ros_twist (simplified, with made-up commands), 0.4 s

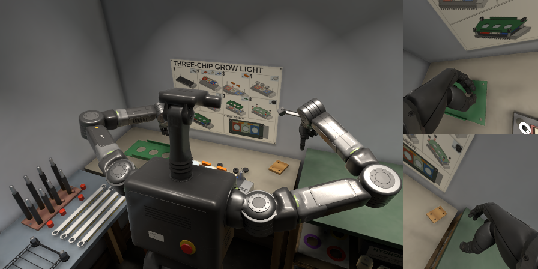R 539 -294 233, 0 0 -100, 100 -3 0, 66, tips 15 6 124, 24 87 126, 6 87 126, -10 40 66, -21 39 60. L 553 332 107, -9 -19 -98, -84 -52 18, 6, tips 16 -39 122, 23 -61 124, 6 -59 123, -10 -40 63, -21 -39 57. Base. Camera -460 -323 896, 76 37 -54, 39 -92 -7

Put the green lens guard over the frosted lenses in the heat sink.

right_twist: {linear: {x: 0.000, y: 0.000, z: 0.000}, angular: {x: 0.00, y: 0.00, z: 0.00}}
right_gripper: {position: 0.066}
right_thumb: {thumb_x: 0.000, thumb_y: 0.000, thumb_z: 0.000}
right_index: {index_x: 0.000, index_y: 0.000, index_z: 0.000}
right_middle: {middle_x: 0.000, middle_y: 0.000, middle_z: 0.000}
right_ring: {ring_x: 0.000, ring_y: 0.000, ring_z: 0.000}
right_little: {little_x: 0.000, little_y: 0.000, little_z: 0.000}
left_twist: {linear: {x: 0.070, y: 0.150, z: -0.051}, angular: {x: 0.02, y: 0.25, z: -0.66}}
left_gripper: {position: 0.017}
left_thumb: {thumb_x: -0.001, thumb_y: 0.014, thumb_z: 0.004}
left_index: {index_x: 0.001, index_y: -0.003, index_z: 0.002}
left_middle: {middle_x: 0.000, middle_y: -0.007, middle_z: 0.003}
left_ring: {ring_x: 0.000, ring_y: 0.000, ring_z: 0.004}
left_little: {little_x: -0.001, little_y: 0.000, little_z: 0.004}
cmd_vel: {linear: {x: 0.000, y: 0.000}, angular: {z: 0.000}}
